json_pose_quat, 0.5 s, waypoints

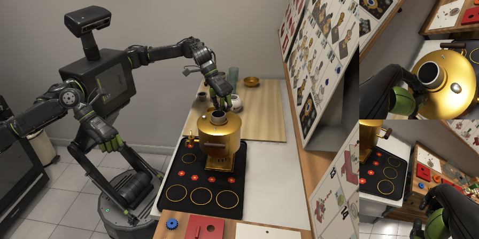R 392 -301 256, 0 0 -100, 100 0 0, 8, tips 17 31 106, 18 64 108, 7 43 74, -10 41 66, -22 39 60. L 604 95 248, -1 0 -100, -95 31 1, 3, tips 19 -43 122, 23 -53 124, 6 -68 124, -10 -43 56, -22 -42 51. Base. Camera 1024 -708 827, -51 65 -56, 83 55 -12
{"right": {"position": [0.392, -0.301, 0.256], "rotation": [0.001, -0.706, -0.708, 0.001], "gripper": 0.008, "thumb": [0.017, 0.031, 0.106], "index": [0.018, 0.064, 0.108], "middle": [0.007, 0.043, 0.074], "ring": [-0.010, 0.041, 0.066], "little": [-0.022, 0.039, 0.060]}, "left": {"position": [0.604, 0.095, 0.248], "rotation": [0.005, 0.586, -0.810, -0.005], "gripper": 0.003, "thumb": [0.019, -0.043, 0.122], "index": [0.023, -0.053, 0.124], "middle": [0.006, -0.068, 0.124], "ring": [-0.010, -0.043, 0.056], "little": [-0.022, -0.042, 0.051]}, "base": [0.000, 0.000, 0.000]}

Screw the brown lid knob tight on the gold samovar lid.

{"right": {"rotation": [0.004, -0.706, -0.708, 0.001], "thumb": [0.017, 0.031, 0.107], "index": [0.018, 0.063, 0.108], "ring": [-0.010, 0.041, 0.065], "little": [-0.021, 0.040, 0.059]}, "left": {"rotation": [0.005, 0.562, -0.827, -0.005], "gripper": 0.001, "thumb": [0.017, -0.057, 0.116], "index": [0.022, -0.046, 0.121], "middle": [0.006, -0.060, 0.121], "little": [-0.021, -0.042, 0.051]}}
